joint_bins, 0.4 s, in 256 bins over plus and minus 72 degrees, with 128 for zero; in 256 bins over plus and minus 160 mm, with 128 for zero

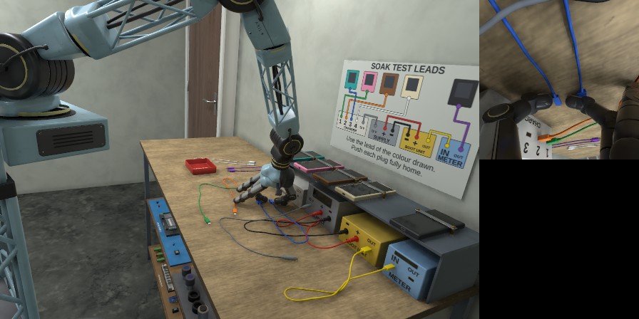R joints 52 61 28 102 -11 20 -155, 678 -261 6, 22 27 -94, -62 78 8, 21, tips 0 -23 157, 30 121 160, 0 21 160, -30 118 163. Torso joints 621. Base. Camera -139 -821 489, 71 63 -32, 68 -73 7

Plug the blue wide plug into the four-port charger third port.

128 129 129 127 125 128 130 36 128 128 128 128 128 128 128 128 128 128 131 126 128 128 128 128
